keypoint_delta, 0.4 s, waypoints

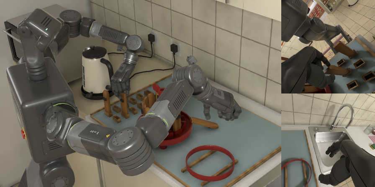R 195 870 1217, 0 97 26, 100 0 -1, 59, tips 15 10 125, 23 84 125, 6 83 126, -10 40 66, -22 39 59. L -145 1059 1675, 12 98 -13, 77 0 64, 13, tips 15 -27 124, 16 -67 125, 7 -43 74, -10 -40 66, -21 -39 60. Base. Camera 1186, -4 53 84, 100 7 0

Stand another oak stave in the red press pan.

R500500500t500500500m500500500r500500500l501500500 L500500499497500497504500502t500498500i500502500m500500500l500500500 B500500500
